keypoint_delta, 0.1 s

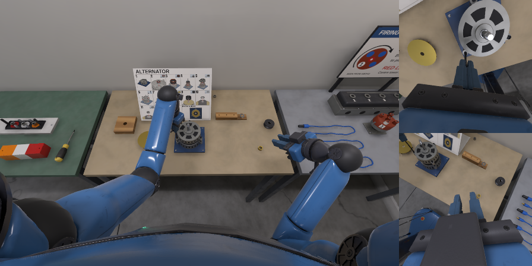R 296 582 336, -33 70 63, 79 -16 60, 20. L -116 716 479, 0 100 0, 85 0 -52, 4. Base. Camera 888, 0 84 54, 100 0 0

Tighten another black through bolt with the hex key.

R500500501 L499501502492501496511501503 B500500500
